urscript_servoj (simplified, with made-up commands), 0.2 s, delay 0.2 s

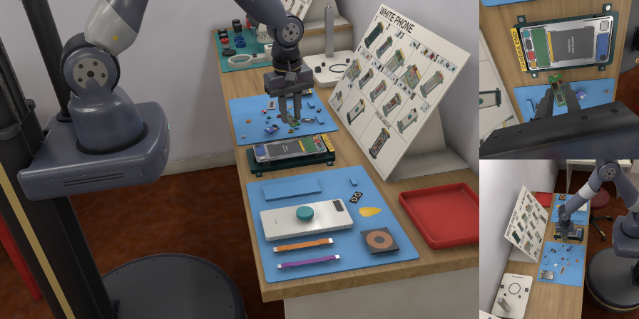R joints -10 46 95 1 38 89, 484 79 70, 1 1 -100, -98 -19 -1, 24. Torso joints 505. Base. Camera 316 -914 593, 2 85 -53, 99 -10 -12
servoj([-0.1799, 0.8035, 1.6595, 0.0107, 0.6698, 1.5480])
rq_move(199)
set_torso([0.505])
set_base([0.000, 0.000, 0.0000])

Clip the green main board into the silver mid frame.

servoj([-0.0168, 0.8559, 1.5905, -0.0101, 0.6852, 1.5518])
rq_move(213)
set_base([0.000, 0.000, -0.0001])
